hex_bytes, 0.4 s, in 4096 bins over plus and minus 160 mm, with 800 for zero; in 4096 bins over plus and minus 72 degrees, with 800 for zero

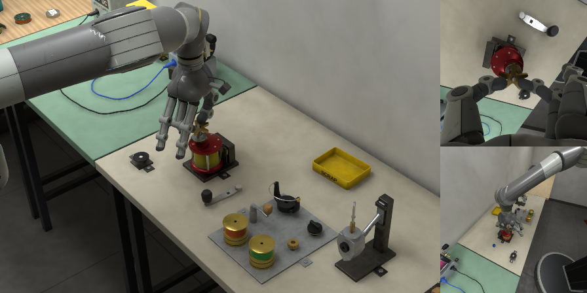R -102 1028 1461, 0 100 0, -57 0 -82, 19, tips 0 -24 157, 30 103 173, 0 18 160, -30 102 173. Camera 1159, -2 60 80, 100 4 0

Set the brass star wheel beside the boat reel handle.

7FE7EC704802800923F928008008008007CB80C8007F38048007F2803
